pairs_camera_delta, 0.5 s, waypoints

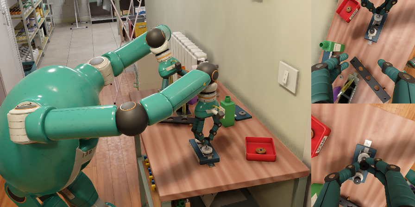R 177 118 1163, 7 91 42, -86 27 -43, 12, tips 0 -15 145, 12 14 146, -12 15 147. L 100 -35 1292, 43 87 23, -82 48 -30, 69, tips 0 44 146, 12 -43 146, -12 -43 147. Base. Camera 688, -6 -91 -42

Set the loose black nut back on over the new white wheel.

R: position x=+0 y=+5 z=+2 rotation rx=+0.0 ry=-0.1 rz=-0.3 grip=-12 thumb thumb_x=+0 thumb_y=+19 thumb_z=-9 index index_x=+0 index_y=-14 index_z=-6 middle middle_x=+0 middle_y=-14 middle_z=-6 | L: position x=+0 y=+0 z=-1 grip=+1 thumb thumb_x=+0 thumb_y=+0 thumb_z=+0 index index_x=+0 index_y=+0 index_z=+0 middle middle_x=+0 middle_y=+0 middle_z=+0 | base forward=+0 left=+0 turn_left=+0.0
